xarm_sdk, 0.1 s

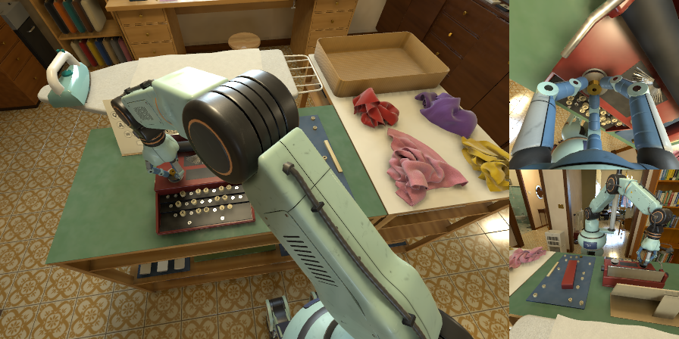R 463 398 925, -1 -1 -100, 27 -96 1, 22, tips 0 -19 145, 16 9 146, -17 10 146. Base. Head -8 56. Camera 43 200 1515, 55 -8 -83, -14 -99 0
arm.set_servo_cartesian([463.3, 397.7, 924.9, 179.6, 0.5, 15.8])
arm.set_gripper_position(134)
arm.move_thumb(0.0, -19.3, 145.4)
arm.move_index(16.5, 9.4, 145.6)
arm.move_middle(-16.5, 10.0, 145.7)
base.move(0.0, 0.0, 0.0)
head.move(-7.9, 56.1)

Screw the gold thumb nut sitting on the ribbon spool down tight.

arm.set_servo_cartesian([463.4, 397.8, 925.2, 179.9, 0.2, 44.8])
arm.set_gripper_position(143)
arm.move_thumb(0.0, -18.9, 145.2)
arm.move_index(17.3, 10.3, 145.7)
arm.move_middle(-17.2, 10.7, 145.6)
base.move(0.2, 0.0, 0.0)
head.move(-7.9, 56.0)
